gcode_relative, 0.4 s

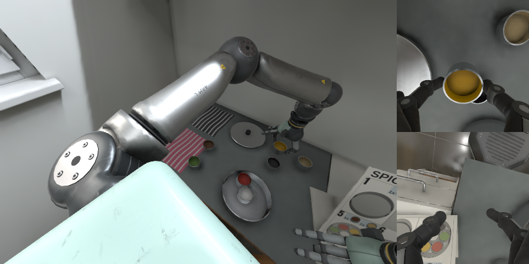R 364 -221 895, 1 0 -100, -42 91 0, 61, tips 0 -35 145, 23 103 129, 0 44 147, -23 103 128. L 651 42 876, 7 -3 -100, -36 -93 0, 53, tips 0 37 145, 23 -103 129, 0 -34 146, -23 -95 135. Base. Head 45 48. Camera 111 54 1388, 47 48 -74, 71 -71 0

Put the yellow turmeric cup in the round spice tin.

T1 G91 G1 X0.0 Y0.0 Z0.0 A0.0 B0.0 C0.0 S61.3
T2 G91 G1 X-59.5 Y-5.8 Z0.9 A0.2 B-0.4 C-1.4 S38.8
